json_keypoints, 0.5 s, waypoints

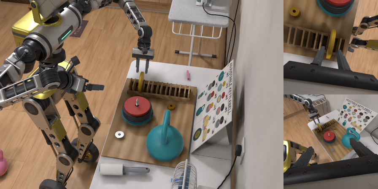R 352 -211 1185, 28 75 -60, 96 -24 13, 110. L 357 282 871, 8 -36 -93, -97 -23 0, 36. Base. Camera 998 -1165 2204, -29 66 -69, 91 41 0
{"right": {"points": [319.1, -301.6, 1257.0, 289.8, -195.3, 1176.6, 414.6, -227.1, 1194.1]}, "left": {"points": [346.8, 325.4, 982.0, 329.5, 275.8, 870.6, 384.2, 288.7, 870.5]}, "base": [0.0, 0.0, 0.000]}

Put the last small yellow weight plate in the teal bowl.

{"right": {"points": [319.1, -301.6, 1257.0, 289.8, -195.3, 1176.6, 414.6, -227.1, 1194.2]}, "left": {"points": [348.0, 318.4, 964.2, 330.8, 269.0, 852.6, 385.6, 282.0, 852.6]}}
